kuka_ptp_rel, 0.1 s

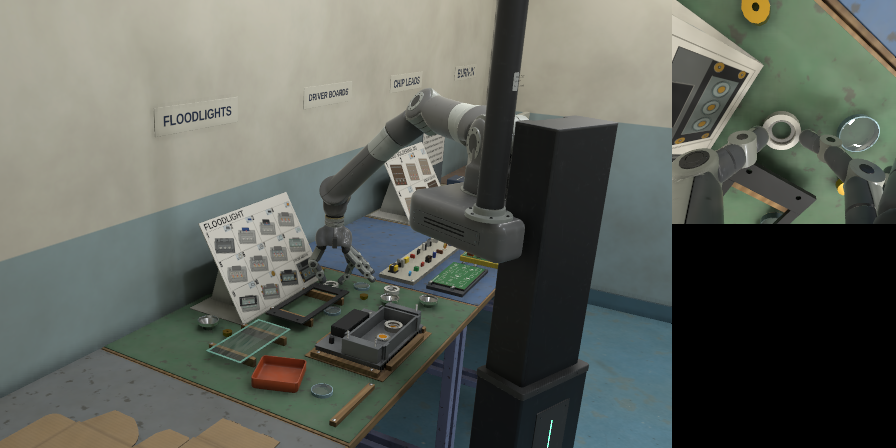R joints 24 84 34 70 137 -50 -16, 692 -42 34, 0 -1 -100, -55 -83 0, 34, tips 0 -29 176, 30 125 157, 0 27 178, -30 123 159. Torso joints 989. Base. Camera -852 1114 830, 76 -57 -31, -59 -81 4

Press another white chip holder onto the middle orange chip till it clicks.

PTP_REL {A1 0.00, A2 0.05, A3 0.02, A4 -0.09, A5 0.03, A6 -0.05, A7 -0.04}
GRIP(33.7)
